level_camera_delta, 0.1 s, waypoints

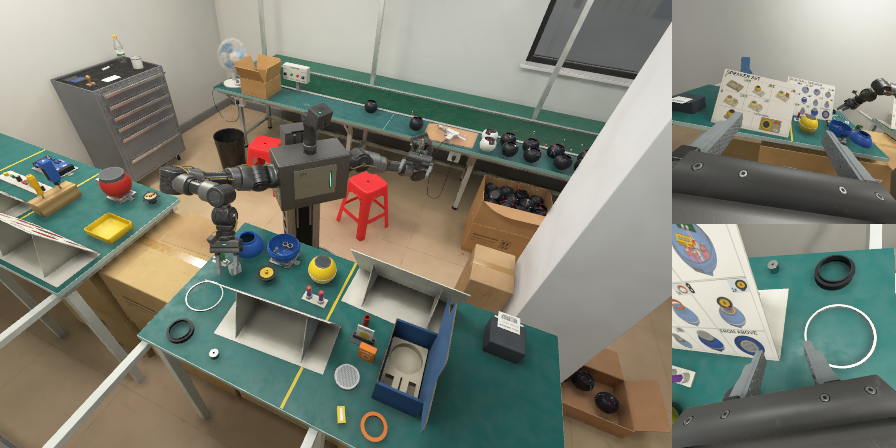R -353 1019 801, 6 79 -61, -99 10 3, 52. L 393 844 1257, -40 7 -91, -91 2 41, 110. Base. Camera 1140, 4 68 73, 100 -5 0

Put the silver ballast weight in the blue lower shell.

R470520450499480500500 L501500501500500500500 B500500500
